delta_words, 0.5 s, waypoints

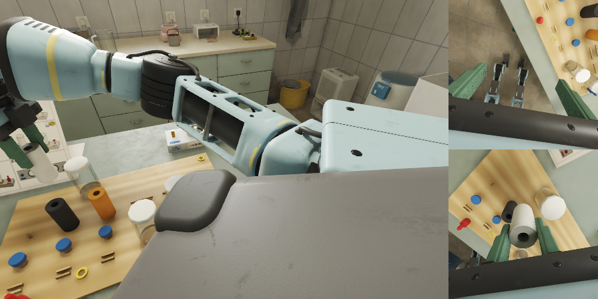R -393 300 342, 1 100 0, 6 0 100, 37. L -299 184 60, 0 100 0, 34 0 94, 110. Base. Head -70 40. Camera 502, 0 64 77, 100 0 0

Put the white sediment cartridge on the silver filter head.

R right 125 down 6 away 142 tipaway 0 close 8 L right 0 B500500500 E500500
